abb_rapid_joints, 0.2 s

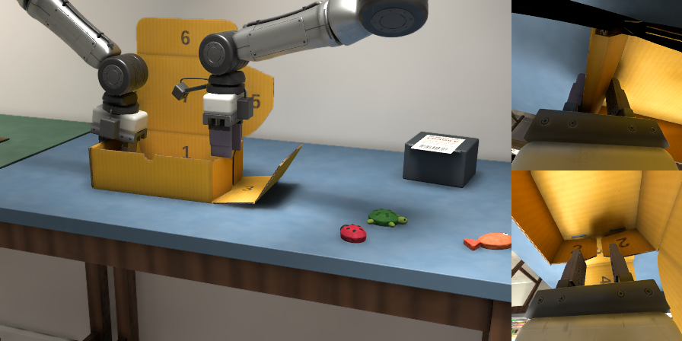R joints 55 29 -98 103 54 -74 -10, 392 -91 86, 0 0 -100, 100 2 0, 40. L joints 69 24 -125 97 59 -61 91, 389 142 37, 0 15 -99, 1 -99 -15, 35. Torso joints 507. Base. Camera -712 -551 413, 90 33 -30, 34 -94 0
T_ROB_R: MoveAbsJ [55.3,29.2,-98.4,102.5,53.5,-73.6,-10.1], vmax, fine, tool0;
T_ROB_R: g_MoveTo 40.1;
T_ROB_L: MoveAbsJ [68.9,24.1,-125.4,96.9,59.1,-60.6,90.8], vmax, fine, tool0;
T_ROB_L: g_MoveTo 35.4;
Set_torso [507.4];
Set_base [0.0,0.0,0.0];

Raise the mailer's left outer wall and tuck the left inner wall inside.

T_ROB_R: MoveAbsJ [54.9,29.2,-98.6,101.9,53.4,-73.2,-10.3], vmax, fine, tool0;
T_ROB_R: g_MoveTo 39.9;
T_ROB_L: MoveAbsJ [69.0,24.3,-125.7,96.9,59.2,-61.4,90.8], vmax, fine, tool0;
T_ROB_L: g_MoveTo 7.7;
